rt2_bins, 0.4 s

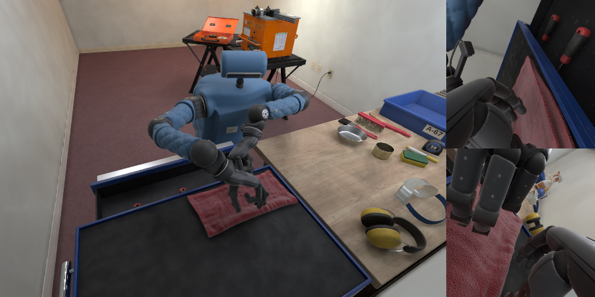R 723 -281 167, 42 0 -91, 16 98 7, 45, tips 17 16 124, 26 77 124, 6 78 124, -13 40 67. L 612 -237 164, 54 2 -84, -17 98 -9, 45, tips 17 -16 124, 26 -78 124, 6 -77 124, -13 -40 67. Camera 1043 -533 715, -69 34 -64, 42 91 3

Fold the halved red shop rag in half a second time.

0 129 143 107 128 127 130 136 128 128 128 128 128 128 128 128 128 128 128 128 128 113 108 128 122 121 135 128 128 128 128 128 128 128 128 128 128 128 128
